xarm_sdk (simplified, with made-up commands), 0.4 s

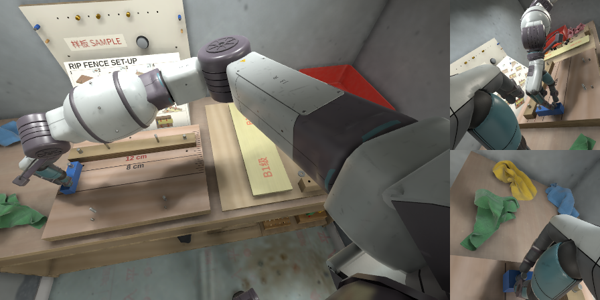R 643 296 91, -3 0 -100, 67 74 -2, 5, tips 22 38 153, 25 72 155, 9 55 79. L 635 512 241, 9 -33 -94, -22 91 -35, 119, tips 21 14 152, 30 -130 154, 6 -130 154. Base. Head -27 54. Camera 142 -34 656, 53 -27 -81, -46 -89 0
right.set_servo_cartesian([643.2, 296.4, 90.5, -178.7, -1.1, 138.0])
right.set_gripper_position(36)
right.move_thumb(21.7, 38.4, 152.6)
right.move_index(24.6, 72.2, 155.2)
right.move_middle(8.8, 55.5, 78.7)
left.set_servo_cartesian([635.3, 512.5, 240.5, -159.8, 0.3, -166.3])
left.set_gripper_position(850)
left.move_thumb(21.4, 13.5, 151.9)
left.move_index(29.9, -129.6, 153.6)
left.move_middle(5.8, -130.2, 154.5)
base.move(0.0, 0.0, 0.0)
head.move(-27.4, 53.7)

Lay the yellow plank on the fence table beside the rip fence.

right.set_gripper_position(91)
right.move_thumb(21.7, 33.5, 153.6)
right.move_index(22.8, 81.2, 154.4)
right.move_middle(8.8, 51.8, 88.2)
left.move_middle(5.8, -130.1, 154.5)
base.move(0.0, 0.1, 0.0)
head.move(-27.3, 53.7)
